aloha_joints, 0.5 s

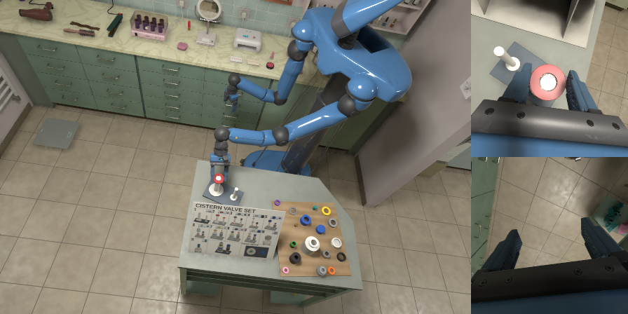R joints 34 -6 118 0 -112 -34, 335 -389 837, 0 0 -100, 0 100 0, 94. L joints -18 49 59 -38 -99 -108, 724 149 1013, 28 55 -79, 89 -46 0, 55. Torso joints 673. Base. Camera 1170 714 2287, -38 -41 -83, -86 49 15
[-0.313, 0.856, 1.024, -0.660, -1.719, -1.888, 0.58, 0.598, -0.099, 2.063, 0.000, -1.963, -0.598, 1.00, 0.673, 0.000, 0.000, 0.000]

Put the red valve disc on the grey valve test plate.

[-0.314, 0.825, 0.848, -0.652, -1.555, -1.761, 0.48, 0.598, -0.100, 2.063, 0.000, -1.963, -0.598, 1.00, 0.673, 0.000, 0.000, 0.000]
